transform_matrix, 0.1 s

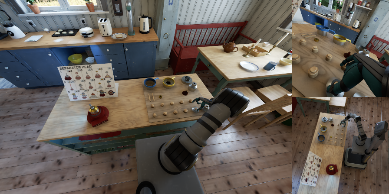R 377 -311 67, -1 43 -91, 100 4 1, 44, tips 13 1 104, 13 78 105, 5 36 62. Base. Head -8 52. Camera 14 147 725, 61 -9 -79, -15 -99 0
matrix: -0.040 0.999 -0.007 0.377 0.904 0.039 0.425 -0.311 0.425 0.011 -0.905 0.067; gripper: 0.044; thumb: 0.013 0.001 0.104; index: 0.013 0.078 0.105; middle: 0.005 0.036 0.062
base: 0.000 0.000 0.000
head: -0.148 0.908

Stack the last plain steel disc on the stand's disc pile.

matrix: -0.008 1.000 0.008 0.367 0.905 0.004 0.425 -0.345 0.425 0.011 -0.905 0.062
